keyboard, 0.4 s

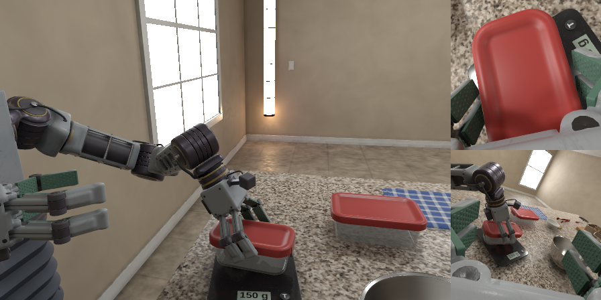R -179 168 378, 79 7 61, 62 -14 -77, 112. L 47 374 581, 49 85 -16, -32 0 -95, 112. Camera 440, -1 29 96, 100 4 0

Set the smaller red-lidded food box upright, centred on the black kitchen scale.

L> a8 r34 w3
